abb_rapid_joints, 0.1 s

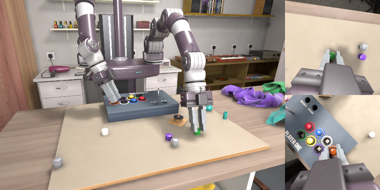R joints 0 -6 58 96 56 28 -107, 425 -104 81, 25 38 -89, 85 -53 0, 26. L joints -5 54 12 61 0 31 0, 668 141 38, 36 -3 -93, -7 -100 0, 20. Torso joints 686. Base. Camera 1133 -192 353, -90 26 -34, 28 96 0
T_ROB_R: MoveAbsJ [0.1,-6.2,58.4,95.7,55.9,27.6,-107.4], vmax, fine, tool0;
T_ROB_R: g_MoveTo 26.1;
T_ROB_L: MoveAbsJ [-4.5,54.3,12.1,61.4,0.1,30.8,0.2], vmax, fine, tool0;
T_ROB_L: g_MoveTo 20.1;
Set_torso [686.1];
Set_base [0.0,0.0,0.0];

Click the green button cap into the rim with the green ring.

T_ROB_R: MoveAbsJ [0.0,-6.5,57.3,96.5,54.9,27.9,-106.2], vmax, fine, tool0;
T_ROB_R: g_MoveTo 35.1;
T_ROB_L: g_MoveTo 0.2;
Set_base [0.2,0.0,0.0];
